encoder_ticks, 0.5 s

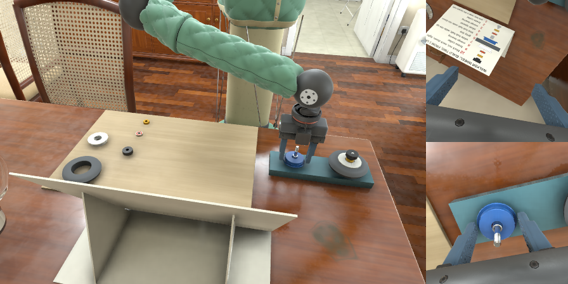R joints 79 18 -97 84 -100 79 -106, 818 65 47, 0 0 -100, 11 99 0, 60. L joints 94 31 -69 83 88 -86 53, 934 76 512, 30 -33 -90, 5 94 -33, 110. Torso joints 681. Camera 1414 -126 578, -77 -5 -64, -7 100 1
2946,2253,949,3004,907,2943,839,60,3112,2398,1263,2997,3044,1065,2647,110,681

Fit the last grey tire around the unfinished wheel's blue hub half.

2971,2270,963,3028,927,2968,839,100,3112,2398,1263,2997,3044,1065,2648,110,681
